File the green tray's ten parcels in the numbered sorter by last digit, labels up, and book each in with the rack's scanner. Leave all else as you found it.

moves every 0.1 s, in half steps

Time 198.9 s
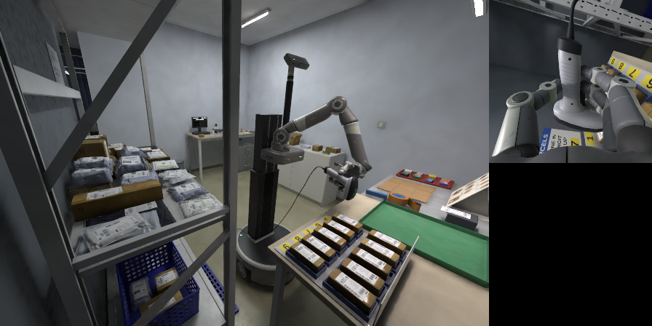C520 R621591458420501439490598515028t500475674i530524679m500526679r470547677e644504538

R491516504
R496506502
hold
hold
hold
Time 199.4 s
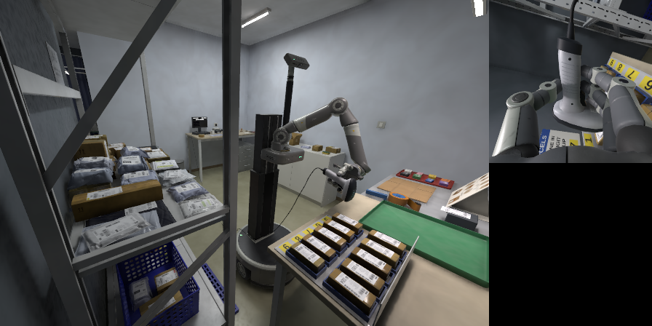C520 R620592458420500440489598515028t500475674i530524679m500526679r470547677e645506537

hold
hold
hold
hold
hold
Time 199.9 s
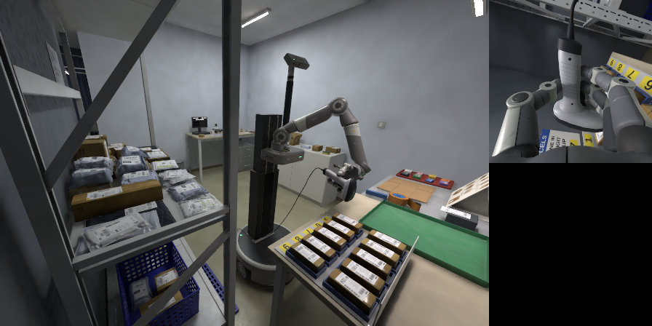C520 R620592458420500440489598515028t500475674i530524679m500526679r470547677e645506537

hold
hold
hold
hold
hold
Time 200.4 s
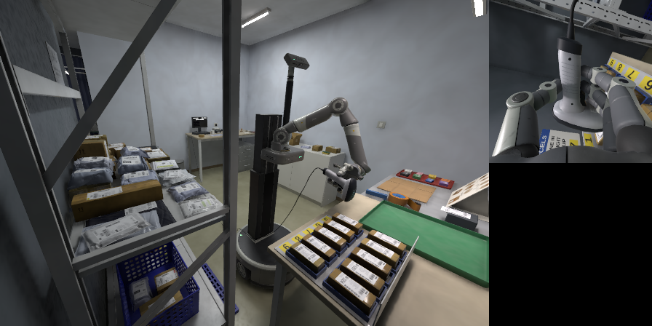C520 R620592458420500440489598515028t500475674i530524679m500526679r470547677e645506537

hold
hold
hold
hold
hold
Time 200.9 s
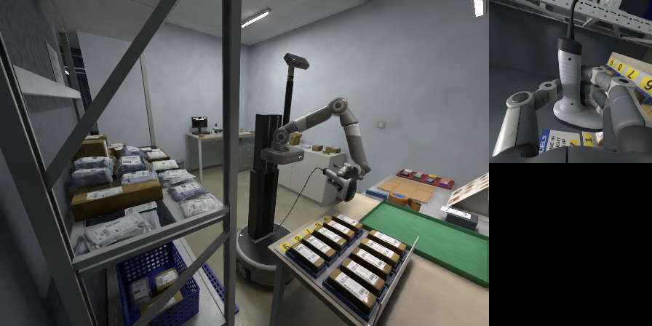C520 R620592458420500440489598515028t500475674i530524679m500526679r470547677e645506537

R512498508
R524496516498500501500
R518496512
R506498504
hold
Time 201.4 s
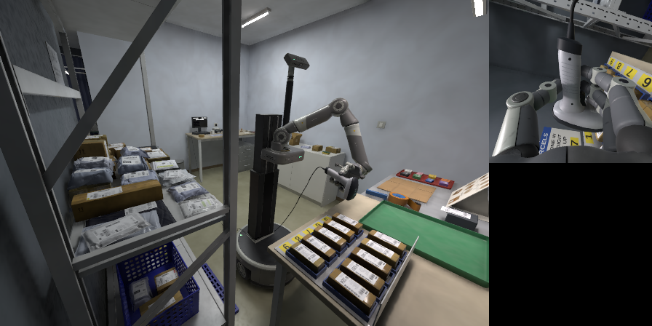C520 R624592461420500440489598514028t500475674i530524679m500526679r470547677e646507539

hold
hold
hold
Rr500491502
Rr500488501
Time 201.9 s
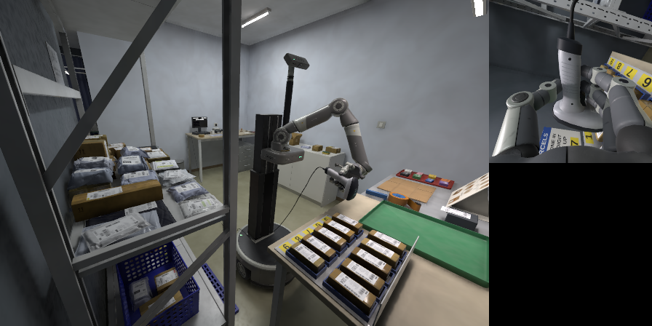C520 R624592460420500440489598514028t500475674i530524679m500526679r470544678e646507539

Rr500488500
Rr500486499
Rm500482494r500485497
Rr500484496
Rr500484496
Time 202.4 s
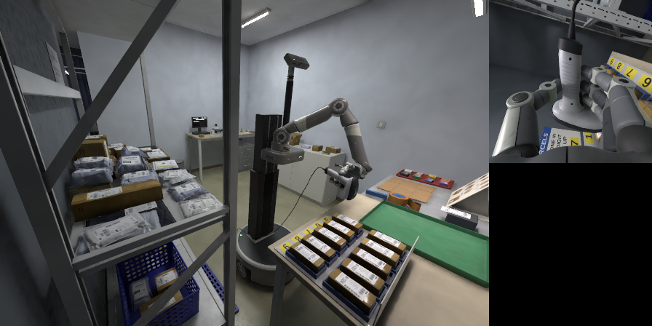C520 R624592461420500440489598514028t500475674i530524679m500526679r470536678e646507539

hold
hold
hold
Rr500512500
Rr500514501
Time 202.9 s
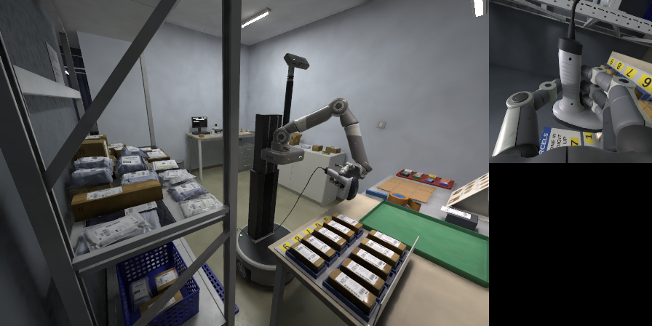C520 R624592461420500440489598514028t500475674i530524679m500526679r470540678e646507539

Rr500515501
Rm500481494r500514500
Rr500504500
Rr500498499
Rr500494500
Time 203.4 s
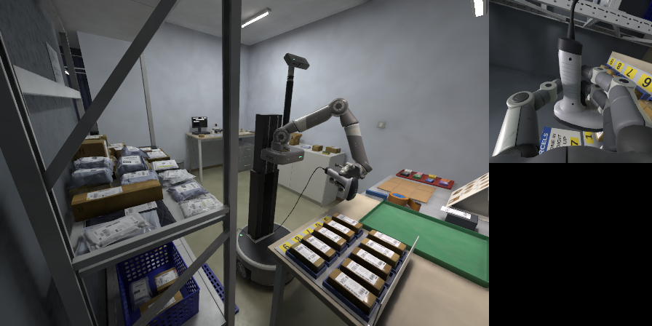C520 R624592461420500440489598514028t500476674i530524679m500527680r470552678e646507539

hold
hold
hold
hold
hold
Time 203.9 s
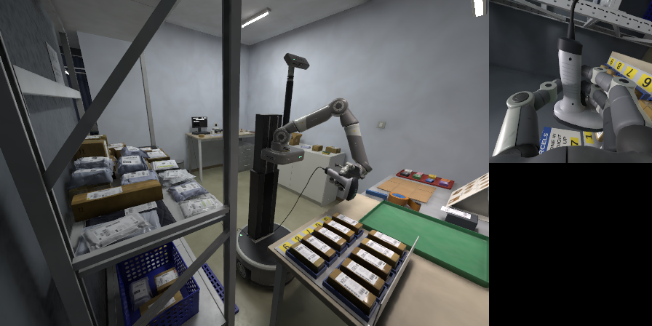C520 R624592461420500440489598514028t500476674i530524679m500527680r470548679e646507539

hold
R480498485
R460498468
R440498452
R431498447e473490457
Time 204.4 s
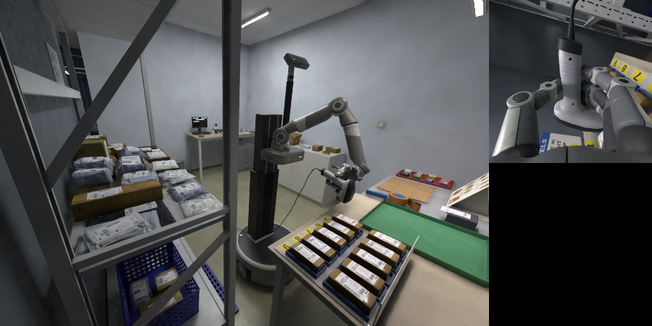C520 R616591454420499440489598514028t500476674i530524679m500527680r470548679e644506535

R442498458
R461500471
R484498488499500498500
hold
hold
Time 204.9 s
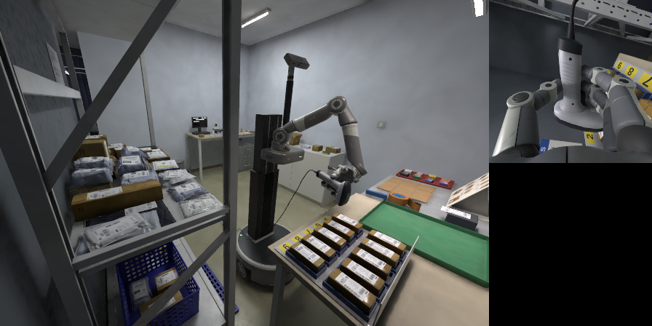C520 R607591447420500440490599513028t500476674i530524679m500527680r470548679e640504530

R500500500
hold
Rr500496500
Rr500488501
Rr500485499
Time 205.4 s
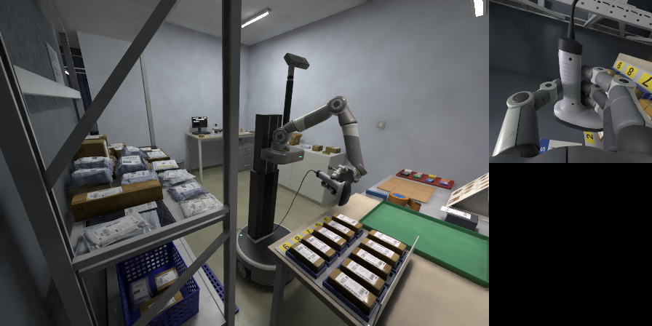C520 R607591447420500440490599514028t500476674i530524679m500527680r470543679e640505530

Rr500485499
Ri500483494r500484497
Rr500484497
Rr500484496
Ri500482494
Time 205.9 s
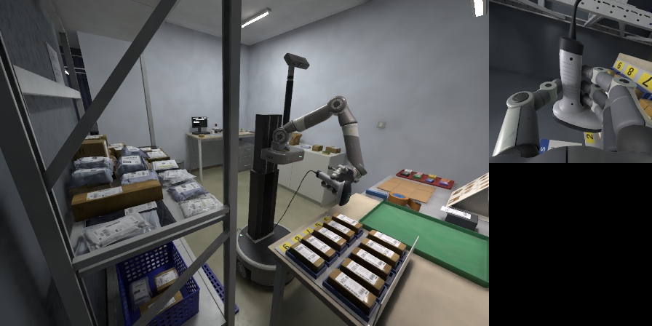C520 R607591447420500440490599514028t500476674i530525679m500527679r470536679e640505530

hold
hold
hold
Rr500508500
Rr500514501
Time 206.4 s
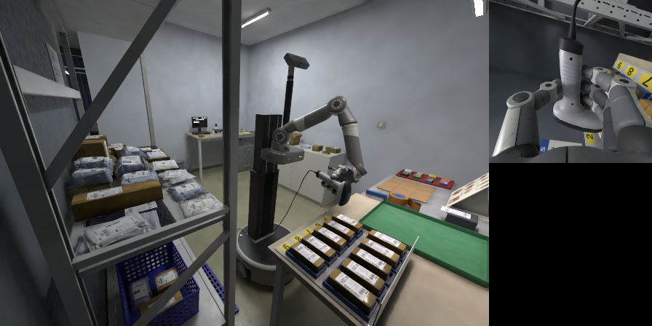C520 R607591447420500440490599514028t500476674i530525679m500527680r470537679e640505530

Rr500515501
Rr500515500
Rm500479493r500504499
Rr500496499
hold
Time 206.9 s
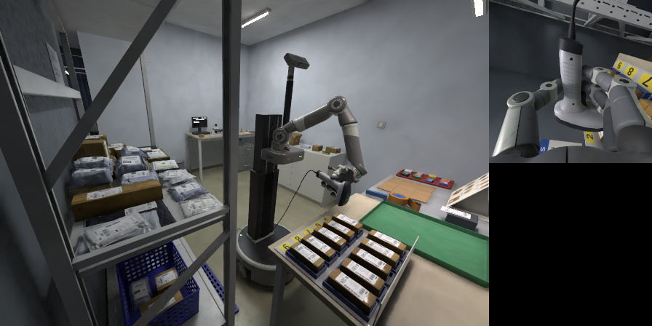C520 R607591447420500440490599514028t500477674i530525679m500528680r470551679e640505530

hold
hold
hold
hold
R480500485
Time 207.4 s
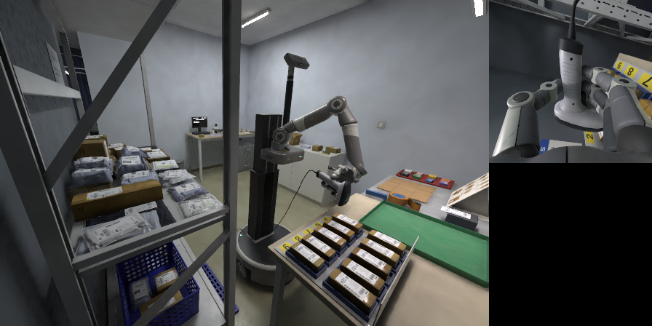C520 R607591447420500440490599514028t500477674i530525679m500528680r470548679e640505530

R459500470
R439500455
R430500450
R443498460
R462498473502500499500
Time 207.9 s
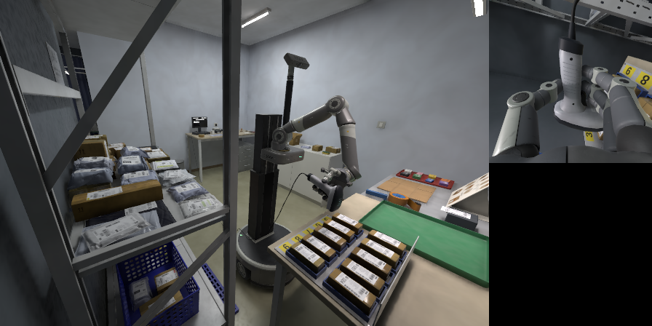C520 R592592436420500441490599513028t500477674i530525679m500528680r470548679e635505522

R483498486
hold
hold
hold
hold
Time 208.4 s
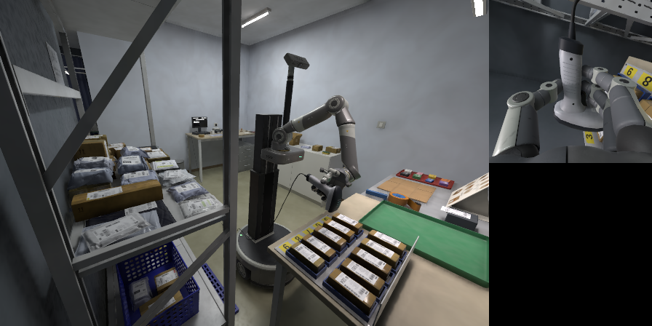C520 R590591434420500440490598514028t500477674i530525679m500528680r470548679e634504521

Rr500487499
Rr500492502
Rr500486499
R498500501r500484497
Rr500485497
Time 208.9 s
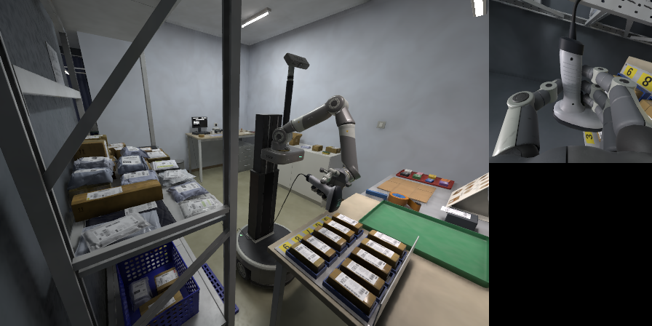C520 R590591434420500440490598514028t500477674i530525679m500528680r470538679e634504521

Rr500490499
Rr500491499
hold
hold
hold
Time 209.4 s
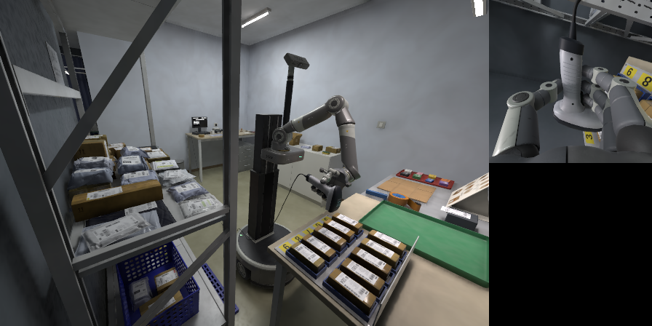C520 R590592434420500440490598514028t500477674i530525679m500528680r470538679e634504521

Rr500513500
Rr500515500
Rr500516501
Rr500513500
Rr500502500
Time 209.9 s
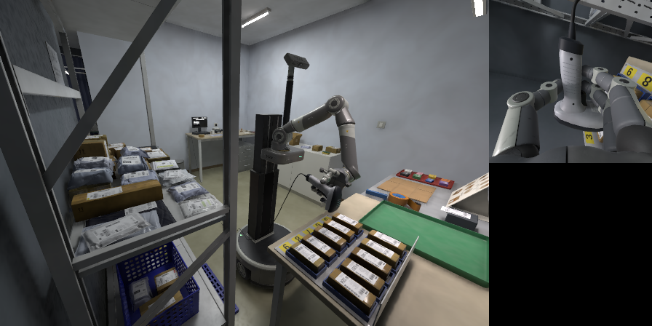C520 R590592434420500440490598514028t500477674i530525679m500528680r470556680e634504521

Rr500496499
hold
hold
hold
hold
